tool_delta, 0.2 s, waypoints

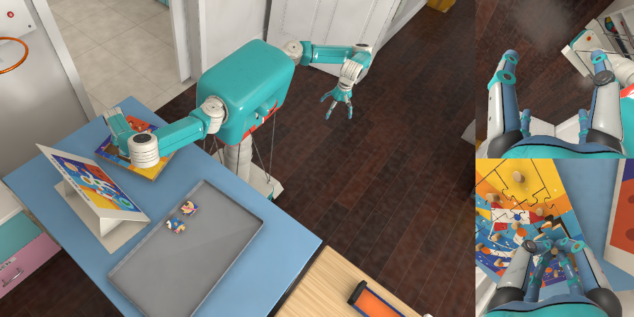R -430 1199 873, 0 100 1, -99 0 16, 7, tips 0 -10 123, 10 0 123, 0 10 123, -11 0 123. L 487 1066 1040, 0 100 0, -65 0 -76, 126, tips 0 73 123, 73 0 123, 0 -73 123, -73 0 123. Base. Camera 1277, 4 82 58, 100 -5 0

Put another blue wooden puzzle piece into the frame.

R500500504499500500493t500508496i489500494m500488494r512500493 L500500500
